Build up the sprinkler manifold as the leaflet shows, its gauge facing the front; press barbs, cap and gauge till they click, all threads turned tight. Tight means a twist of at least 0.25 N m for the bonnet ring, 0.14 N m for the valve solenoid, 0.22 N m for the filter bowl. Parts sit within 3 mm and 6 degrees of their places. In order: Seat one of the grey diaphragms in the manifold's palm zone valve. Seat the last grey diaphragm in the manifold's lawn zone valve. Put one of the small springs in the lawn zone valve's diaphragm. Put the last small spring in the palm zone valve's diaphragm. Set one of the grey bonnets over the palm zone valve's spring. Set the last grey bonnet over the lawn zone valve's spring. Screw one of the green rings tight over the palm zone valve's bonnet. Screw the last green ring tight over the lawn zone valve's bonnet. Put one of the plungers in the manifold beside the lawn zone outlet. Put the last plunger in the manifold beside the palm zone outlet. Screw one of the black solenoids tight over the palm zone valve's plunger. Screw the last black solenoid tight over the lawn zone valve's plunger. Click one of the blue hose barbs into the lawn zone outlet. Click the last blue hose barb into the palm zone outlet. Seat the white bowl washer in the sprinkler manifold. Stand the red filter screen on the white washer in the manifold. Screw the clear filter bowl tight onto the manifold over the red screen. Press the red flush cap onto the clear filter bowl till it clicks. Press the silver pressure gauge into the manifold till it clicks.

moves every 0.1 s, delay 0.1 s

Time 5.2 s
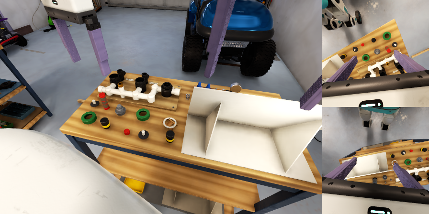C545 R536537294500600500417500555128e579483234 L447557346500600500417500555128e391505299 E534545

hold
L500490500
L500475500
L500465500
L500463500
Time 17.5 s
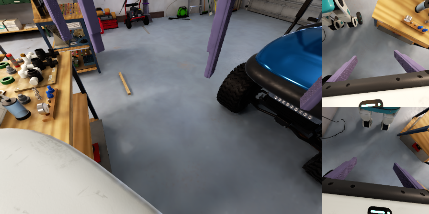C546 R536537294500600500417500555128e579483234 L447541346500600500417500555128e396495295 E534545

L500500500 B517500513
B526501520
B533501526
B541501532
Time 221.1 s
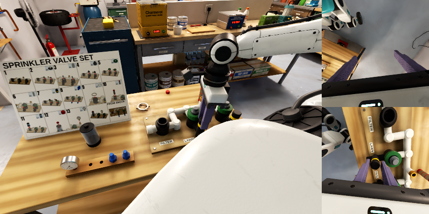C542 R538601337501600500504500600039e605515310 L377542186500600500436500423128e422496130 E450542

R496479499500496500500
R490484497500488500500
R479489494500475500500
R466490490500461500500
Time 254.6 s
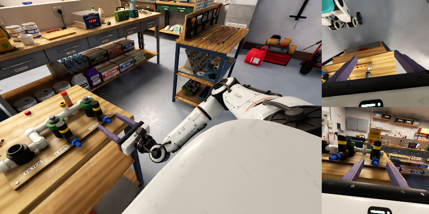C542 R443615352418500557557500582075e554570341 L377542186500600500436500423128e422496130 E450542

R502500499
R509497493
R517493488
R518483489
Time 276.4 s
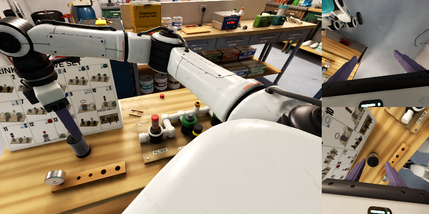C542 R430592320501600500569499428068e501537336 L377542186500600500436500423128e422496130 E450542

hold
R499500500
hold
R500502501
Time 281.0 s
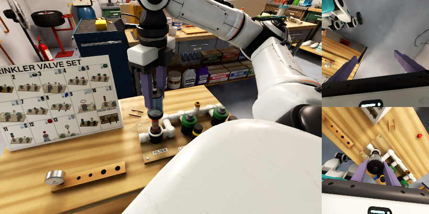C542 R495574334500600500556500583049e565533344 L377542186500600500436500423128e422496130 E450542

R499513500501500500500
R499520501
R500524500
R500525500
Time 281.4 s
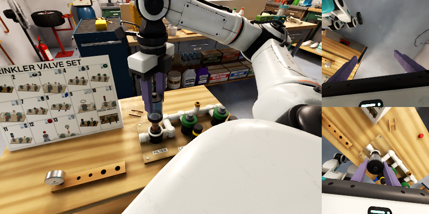C542 R495579334500600501556500583049e566534344 L377542186500600500436500423128e422496130 E450542

R500525500
R500522500
R500517500
R500511500
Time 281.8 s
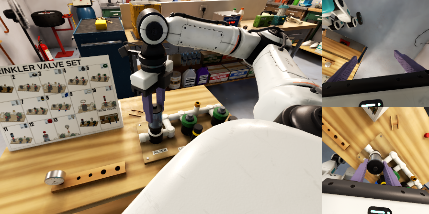C542 R495590334500600500556500583049e568537344 L377542186500600500436500423128e422496130 E450542

hold
hold
hold
R500502501500524500500e500496499
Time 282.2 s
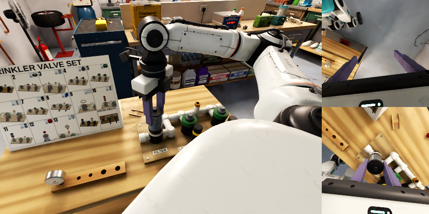C542 R495592334500600500556500583049e569538344 L377542186500600500436500423128e422496130 E450542

R500502501500549500500
R500502501500557500500
R500502500500558500500
R500502500500558500500
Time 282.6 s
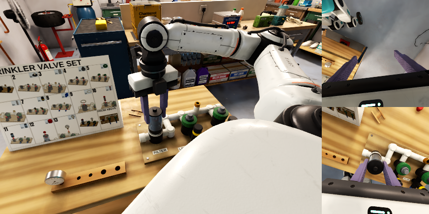C542 R495592334500600501592500539049e569537344 L377542186500600500436500423128e422496130 E450542

R500502500500558501500
R500502500500558501500e502499499
R500502500500558501500
R500502500500558501500
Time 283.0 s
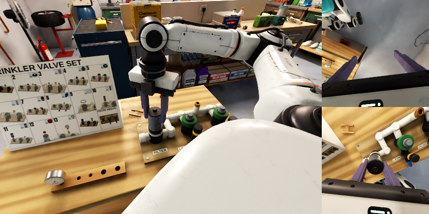C542 R495592334500600501583500444049e568537344 L377542186500600500436500423128e422496130 E450542

R499502501500558501500
R499502501500558501500e502498499
R499502501500558501500
R500502501500558501500
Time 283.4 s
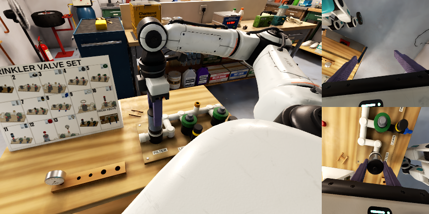C542 R495593334501600500521500402049e568537344 L377542186500600500436500423128e422496130 E450542

R500502501501558501500
R499502501501558501500
R499502501501558501500e501498499
R500502501501558501500
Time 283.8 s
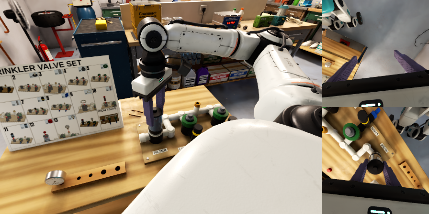C542 R495593334500600500438500421049e568537344 L377542186500600500436500423128e422496130 E450542

R500502501501558501500
R500502501501558500500
R500502501501558500500e501496499
R500502501501558500500
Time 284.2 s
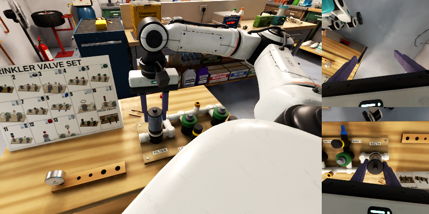C542 R495593334500600499400500508049e569536343 L377542186500600500436500423128e422496130 E450542

R500502501501558500500
R500502501501558500500
R500502501501554500500
R500502501501533500500
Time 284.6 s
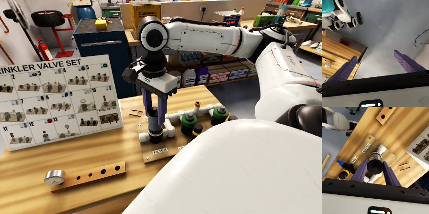C542 R495592334500600500434500575049e569535343 L377542186500600500436500423128e422496130 E450542

R500502501501512500500
hold
hold
R500502501501500500511
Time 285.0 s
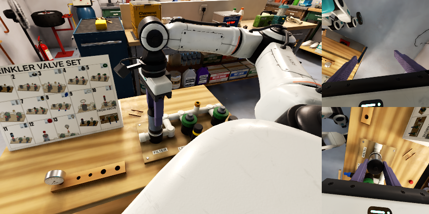C542 R495592334499600500459500591049e569536343 L377542186500600500436500423128e422496130 E450542

hold
hold
hold
R500500500500496500500
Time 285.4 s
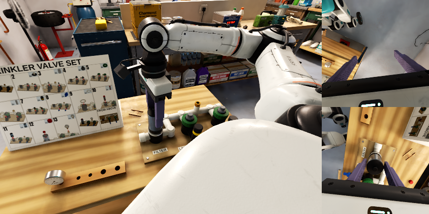C542 R495593334500600500459499591060e569536343 L377542186500600500436500423128e422496130 E450542

R500500500500476500500
R500500500500454500500
R500499500500444499500e499499501
R500499500501442499500
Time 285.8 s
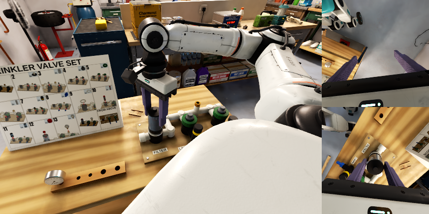C542 R495593334500600500415500553060e569536343 L377542186500600500436500423128e422496130 E450542

R500500500500442500500
R500501500500442500500
R500500500500443500500e500497499
R500500500500443500500
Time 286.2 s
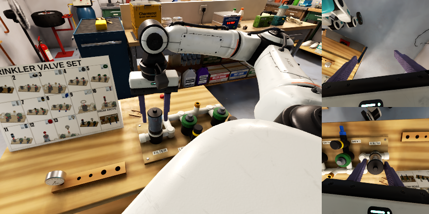C542 R495594334500600500402500478060e569537343 L377542186500600500436500423128e422496130 E450542

R500499500500442500500
R500500500501442499500
R500501500501443500500
R500500500500443500500
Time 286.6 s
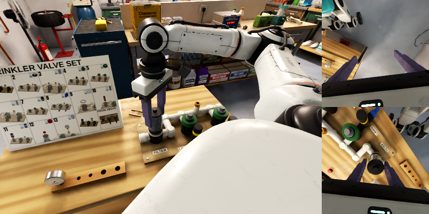C542 R495593334500600500465500406060e569537343 L377542186500600500436500423128e422496130 E450542

R500500500500442500500
R500500500500442499500e499497500
R500500500501442499500
R500500500501443500500
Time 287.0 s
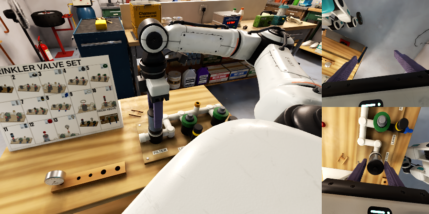C542 R495593334500600500541500409060e569537343 L377542186500600500436500423128e422496130 E450542

R500500500500443500500
R500500501500442500500
R500501500500442500500
R500500500500443500500
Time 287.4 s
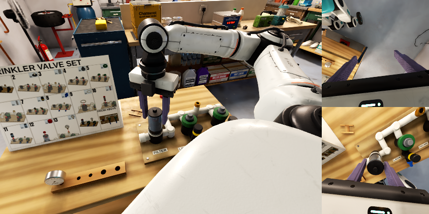C542 R495593334500600500599500484060e569538343 L377542186500600500436500423128e422496130 E450542

R500500500500443500500e500497499
R500500500501442500500
R500499500501442500500
R500500500500447500500
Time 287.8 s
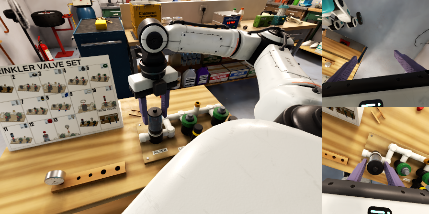C542 R495593334500600501582500558060e569537343 L377542186500600500436500423128e422496130 E450542

R500500500500467500500
hold
hold
R500501500500500500500
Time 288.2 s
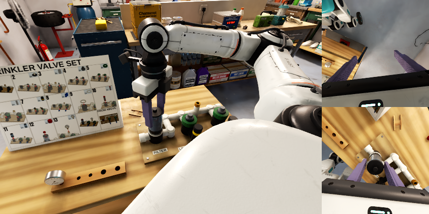C542 R495593334500600501552500585060e569538343 L377542186500600500436500423128e422496130 E450542

hold
hold
R500500500500500500460
R500500500500500500460
R500500500500500500460
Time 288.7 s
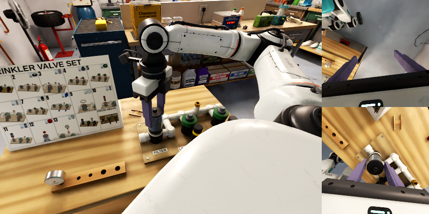C542 R495593334500600501552500586059e569538343 L377542186500600500436500423128e422496130 E450542

R500500500500500500460
R500500500500504500490
R500500500500524500490
R500500500500546500490
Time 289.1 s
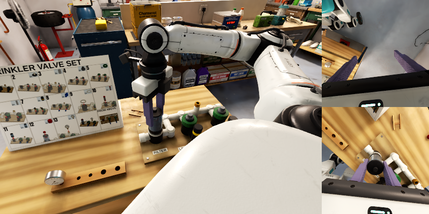C542 R495593334500600501558500581049e569538343 L377542186500600500436500423128e422496130 E450542

R500500500500555500500
R500500500499556500500e501496499
R500500500499556501500
R500500500500556501500
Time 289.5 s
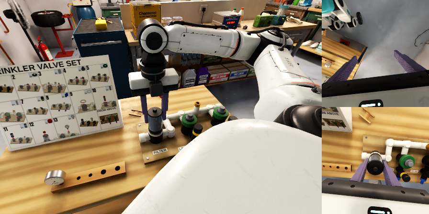C542 R495593334500600501599500512049e569537343 L377542186500600500436500423128e422496130 E450542

R500500500500557501500
R500500500500557501500
R499500500500556501500
R499500500500556501500
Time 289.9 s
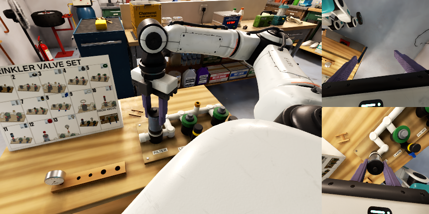C542 R495593334501600500566500425049e568537344 L377542186500600500436500423128e422496130 E450542

R499500500500556501500e502497499
R499500501500557501500
R499500501501557501500
R499500501501556501500
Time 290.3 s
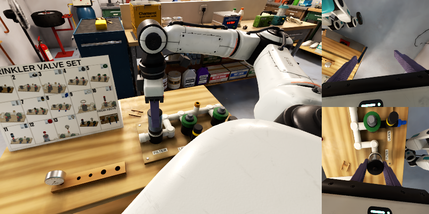C542 R495594334501600500485500401049e568537344 L377542186500600500436500423128e422496130 E450542

R499500501501556501500
R499500501501557501500
R499500501501557501500e501498499
R499500501501556501500
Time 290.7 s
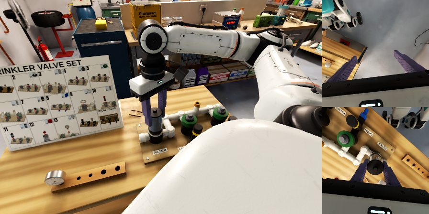C542 R495594334500600499415500447049e569537343 L377542186500600500436500423128e422496130 E450542

R500500501501556500500
R500500501501557500500
R500500501501557500500e500496499
R500500501501552500500
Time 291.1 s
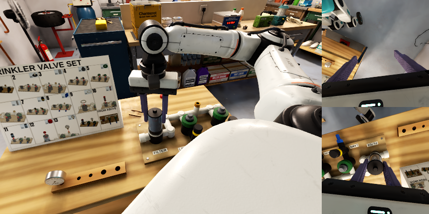C542 R495594334500600499402500520049e569537343 L377542186500600500436500423128e422496130 E450542

R500500501501532500500
R500500501501511500500
hold
hold
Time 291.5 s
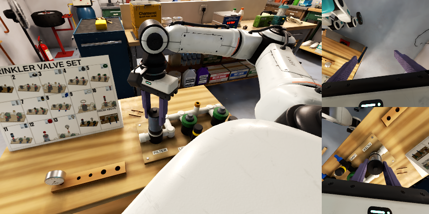C542 R495594334499600500417500556049e569536343 L377542186500600500436500423128e422496130 E450542

R500500501501500500511
hold
hold
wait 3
R500500500500496499500
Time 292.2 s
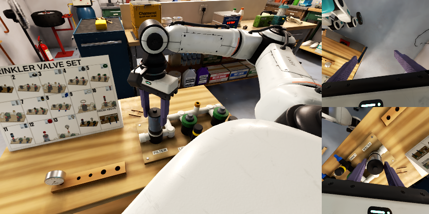C542 R495594334499600500417499556060e569536343 L377542186500600500436500423128e422496130 E450542

R500500500500476499500
R500500500500455500500
R500500500500445500500
R500500500500444500500
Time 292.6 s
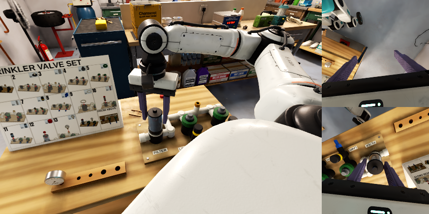C542 R495594334500600500400500502060e569537343 L377542186500600500436500423128e422496130 E450542

R500500500500444500500
R500500500501444500500e501497499
R500500500501443500500
R500499500500443500500
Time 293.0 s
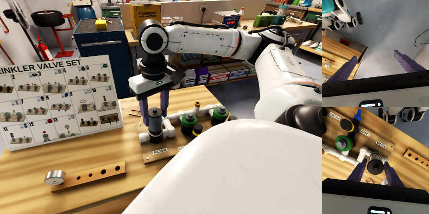C542 R495593334499600501434500425060e569536343 L377542186500600500436500423128e422496130 E450542

R500500500500444499500
R500500500500444499500
R500500500500444500500
R500500500500444500500
